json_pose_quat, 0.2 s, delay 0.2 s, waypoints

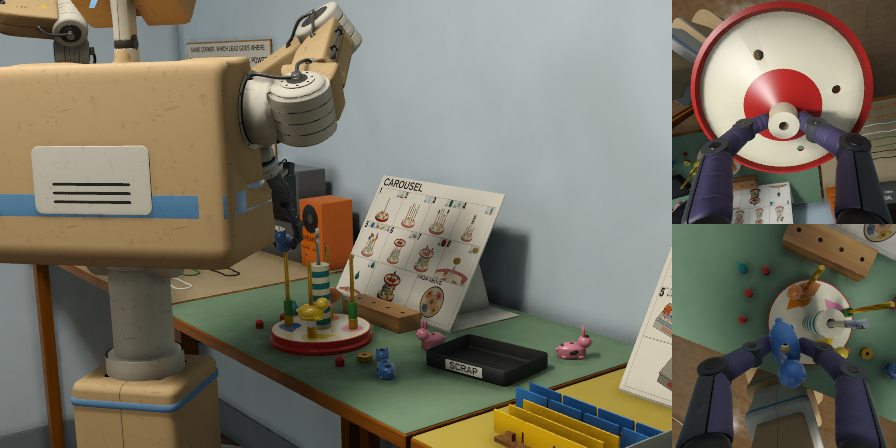R 396 -110 979, 32 -11 -94, -33 -94 0, 21, tips 0 -18 145, 0 20 146. L 383 318 1126, 0 0 -100, 76 66 0, 22, tips 0 19 146, 0 -19 146. Base. Camera -1337 -720 1356, 94 27 -18, 27 -96 -3
{"right": {"position": [0.396, -0.110, 0.979], "rotation": [0.029, 0.971, -0.167, 0.170], "gripper": 0.021, "thumb": [0.000, -0.018, 0.145], "index": [0.000, 0.020, 0.146]}, "left": {"position": [0.383, 0.318, 1.126], "rotation": [0.000, 0.415, 0.910, 0.000], "gripper": 0.022, "thumb": [0.000, 0.019, 0.146], "index": [0.000, -0.019, 0.146]}, "base": [0.000, 0.000, 0.000]}

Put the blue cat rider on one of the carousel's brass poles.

{"right": {"position": [0.396, -0.111, 0.975], "gripper": 0.006, "thumb": [0.000, 0.000, 0.137], "index": [0.000, -0.008, 0.133]}, "left": {"position": [0.383, 0.317, 1.126], "rotation": [0.000, 0.412, 0.911, 0.000], "gripper": 0.007, "thumb": [0.000, -0.003, 0.136], "index": [0.000, 0.011, 0.130]}, "base": [0.000, 0.000, 0.001]}
